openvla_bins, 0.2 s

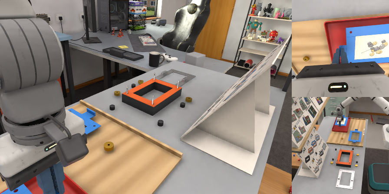R -148 150 319, -6 88 47, -60 35 -72, 4. Base. Camera 369, 6 -88 -47

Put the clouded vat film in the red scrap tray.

127 135 132 128 128 128 1 128 128 128
